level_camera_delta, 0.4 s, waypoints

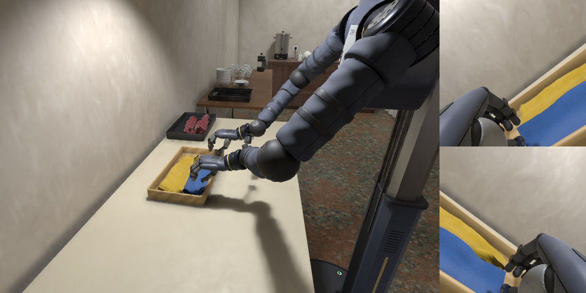R -28 535 1053, -50 86 10, -85 -51 17, 17, tips 15 30 125, 21 61 125, 4 62 125, -13 62 122, -28 63 109. L -78 535 827, -49 86 11, 84 51 -19, 15, tips 15 -32 124, 21 -62 125, 4 -61 125, -12 -62 122, -27 -64 109. Base. Camera 1409, 0 44 90, 100 1 0

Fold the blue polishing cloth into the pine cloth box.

R524468496500500496498t500502499i500500500m500500500r500500500l500499500 L524468496499500496501t500500500i501499501m500500501r499501500l500500500 B500500500
